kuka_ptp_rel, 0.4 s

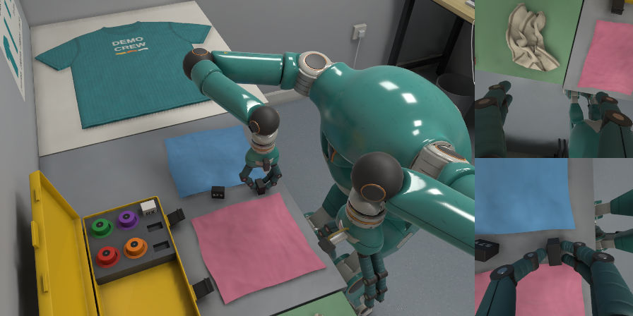R joints 119 59 -72 134 -82 91 117, 352 -92 811, -1 -5 -100, -97 25 0, 22, tips 0 -20 145, 12 18 147, -12 20 146. L joints 149 98 -83 112 -60 109 -39, 415 312 1012, 0 0 -100, 0 -100 0, 126, tips 0 75 145, 12 -74 147, -12 -74 147. Torso joints 310. Base. Camera 790 581 1689, -34 -63 -70, -88 48 0

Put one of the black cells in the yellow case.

R: GRIP(2.7)
R: SET_thumb({thumb_x 0.0, thumb_y 3.4, thumb_z -0.7})
R: SET_index({index_x 0.0, index_y -2.4, index_z -0.6})
R: SET_middle({middle_x 0.0, middle_y -1.5, middle_z 0.2})
